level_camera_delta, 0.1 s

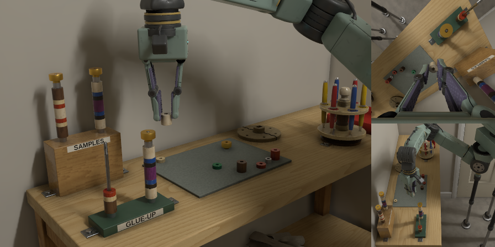R -40 208 748, 0 100 0, -100 0 3, 18. Camera 374, -1 30 95, 100 2 0

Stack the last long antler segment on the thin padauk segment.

R468482458500500501482
